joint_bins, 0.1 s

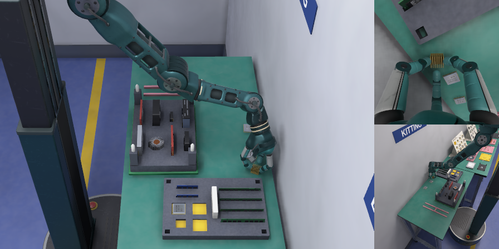R joints 1 32 41 -40 -55 -108, 574 -64 24, 0 0 -100, -58 82 0, 28, tips 0 -23 154, 21 12 154, -17 10 152. Torso joints 817. Base. Camera 317 -1189 1351, 1 70 -71, 100 0 1

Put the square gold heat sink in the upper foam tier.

128 128 128 128 128 128 21 128 131 127 123 126 126 132 126 126 128 128 128 128
